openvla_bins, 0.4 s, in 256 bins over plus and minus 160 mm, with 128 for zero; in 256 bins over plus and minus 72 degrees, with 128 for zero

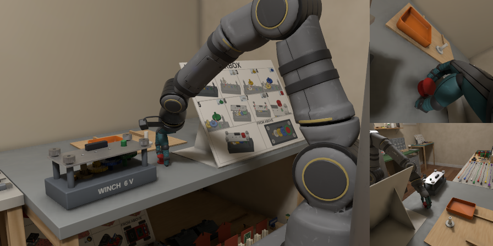R -57 94 905, 2 97 26, -25 -25 94, 50, tips 13 6 104, 20 69 106, 5 69 106. Base. Camera 290, -1 -98 -20

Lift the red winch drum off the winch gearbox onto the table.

128 107 122 128 127 128 114 128 132 128 128 122 128 128 122 128 128 128 128
